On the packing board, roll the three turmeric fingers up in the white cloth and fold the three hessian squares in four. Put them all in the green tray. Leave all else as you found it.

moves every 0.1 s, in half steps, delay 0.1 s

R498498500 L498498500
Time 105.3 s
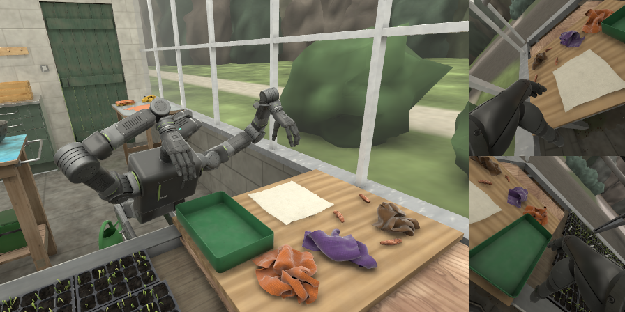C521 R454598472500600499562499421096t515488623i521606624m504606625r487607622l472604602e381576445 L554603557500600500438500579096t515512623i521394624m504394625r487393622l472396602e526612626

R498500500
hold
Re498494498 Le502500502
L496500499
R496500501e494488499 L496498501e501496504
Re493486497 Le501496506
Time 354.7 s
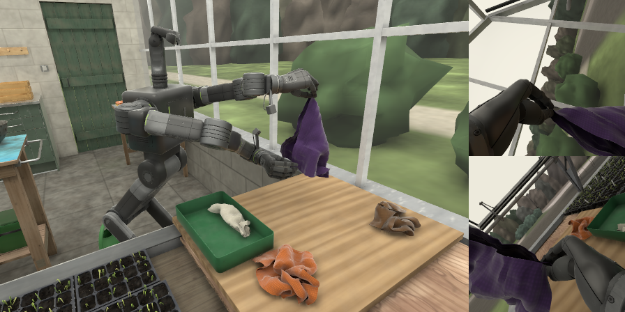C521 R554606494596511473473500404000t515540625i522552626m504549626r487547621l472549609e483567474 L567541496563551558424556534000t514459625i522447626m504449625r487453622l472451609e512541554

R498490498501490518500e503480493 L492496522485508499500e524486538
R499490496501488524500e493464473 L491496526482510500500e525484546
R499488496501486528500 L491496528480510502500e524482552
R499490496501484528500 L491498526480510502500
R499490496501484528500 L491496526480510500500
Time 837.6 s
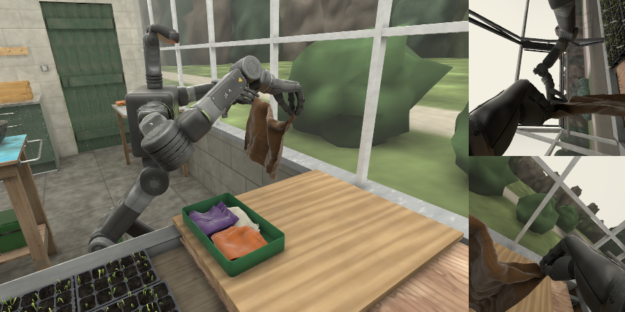C521 R547550475537591517583459538000t513540625i522550626m503551625r488547622l473549609e460553408 L519551523573519434552548571000t513461625i521453625m504452626r487453622l472451609e482553648

L498500502512504469500
L498500502512504469500
L498502500512504469500
L498500500510504469500
L498500502510504469500
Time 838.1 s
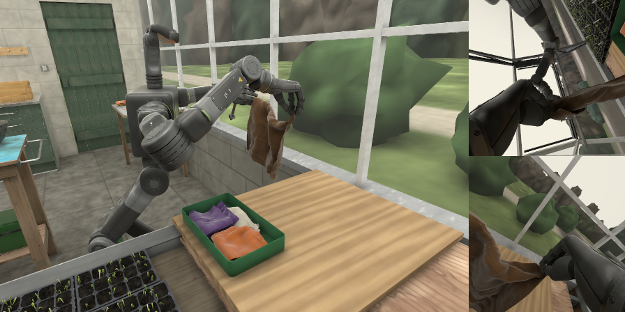C521 R547550475537591517583459538000t513540625i522550626m503551625r488547622l473549609e460553408 L519551522573505432565522573000t513461625i521453625m504451626r487453622l472451609e482557648

L499500504512502469500
L498502502512502469500
R496500503 L498502502512504469500e502524498
L498502502512504469500
R498500502 L501502504513504471500
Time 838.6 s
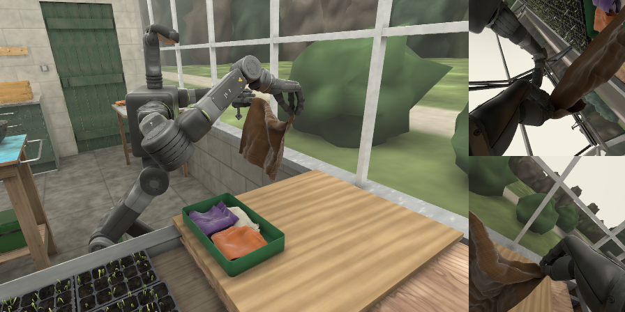C521 R547551475537591517583459538000t513540625i522550626m503551625r488547622l473549609e460553408 L519551523571492430570493571000t513461625i521453625m504451626r487453622l472451609e482561648

L498500502513504471500
R498500502 L498502502515506471500
L499502504515506471500
R498500500 L499502504515506471500
L498500502512504477500
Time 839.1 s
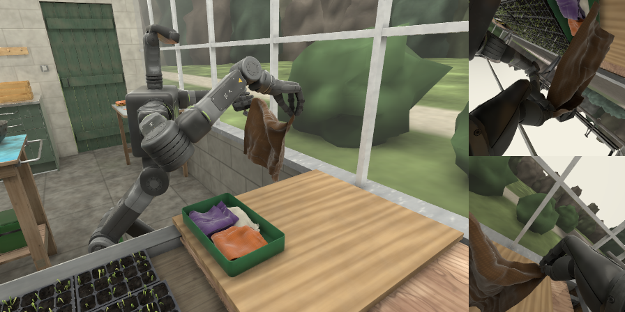C521 R547551475537591517583459538000t513540625i522550626m503551625r488547622l473549609e460554408 L519552523564483425567464565000t513461625i521453625m504451626r487453622l472451609e483564647

R498500502 L498500502508502486500
hold
L498498502500500498500
hold
hold
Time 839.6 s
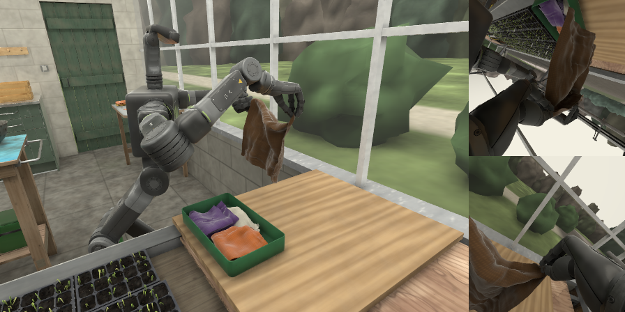C521 R547551475537591517583459538000t513540625i522550626m503551625r488547622l473549609e460554408 L519552523561480423564455562000t513461625i521453625m504451626r487453622l472451609e483564647

hold
hold
R498496502
hold
hold
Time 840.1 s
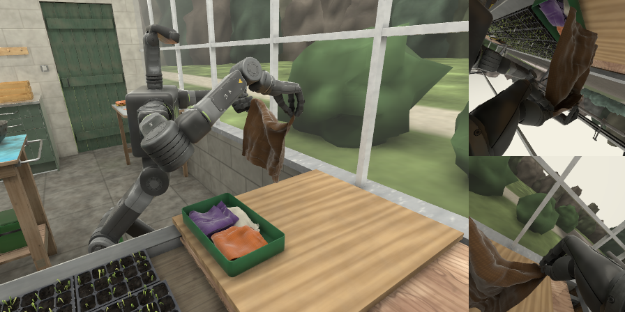C521 R547551475537591517583459538000t513540625i522550626m503551625r488547622l473549609e460554408 L519552523561481423564455562000t513461625i521453625m504451626r487453622l472451609e483564647

hold
hold
hold
hold
hold
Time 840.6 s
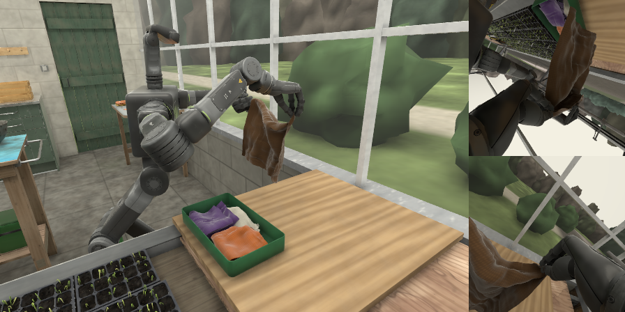C521 R547551475537591517583459538000t513540625i522550626m503551625r488547622l473549609e460554408 L519552523561481423564455562000t513461625i521453625m504451626r487453622l472451609e483564647

hold
hold
L498498502503500495500
L499500504506502489500
R497500505 L499500504511504482500
L499500504512504477500
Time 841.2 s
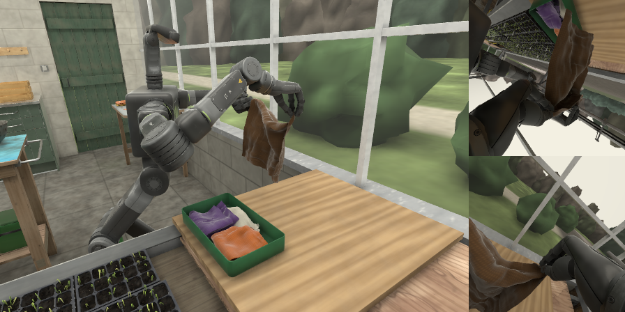C521 R547551475537591517583459538000t513540625i522550626m503551625r488547622l473549609e460554408 L519552523558480421561448559000t513461625i521453625m504451626r487453622l472451609e483563647

R496500503 L499500504514504477500
R496500503 L499500504516506477500
R496500503 L498500502515506475500
R498500502 L498500502514506477500
R498502502 L499502504514506477500
